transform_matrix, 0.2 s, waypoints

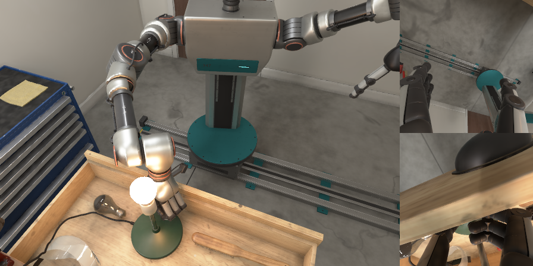R 774 -167 44, 21 -3 -98, 55 83 10, 0, tips 0 1 144, 23 11 108, 0 11 108, -23 11 108. L 523 419 313, 0 0 -100, 0 -100 0, 126, tips 0 76 145, 23 -74 147, 0 -74 147, -23 -74 147. Base. Camera 1129 -12 785, -67 -7 -74, -9 100 -2
right matrix: -0.810 0.547 0.211 0.774 0.555 0.832 -0.027 -0.167 -0.191 0.095 -0.977 0.044; gripper: 0.000; thumb: 0.000 0.001 0.144; index: 0.023 0.011 0.108; middle: 0.000 0.011 0.108; ring: -0.023 0.011 0.108
left matrix: 1.000 0.000 0.001 0.523 0.000 -1.000 0.000 0.419 0.001 0.000 -1.000 0.313; gripper: 0.126; thumb: 0.000 0.076 0.145; index: 0.023 -0.074 0.147; middle: 0.000 -0.074 0.147; ring: -0.023 -0.074 0.147
base: 0.000 0.000 0.000

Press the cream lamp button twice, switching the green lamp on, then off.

right matrix: -0.810 0.547 0.210 0.775 0.555 0.832 -0.028 -0.167 -0.190 0.094 -0.977 0.040; thumb: 0.000 -0.001 0.145; index: 0.023 0.011 0.109; middle: 0.000 0.012 0.108; ring: -0.023 0.011 0.109
left matrix: 1.000 0.000 0.000 0.524 0.000 -1.000 0.000 0.418 0.000 0.000 -1.000 0.312
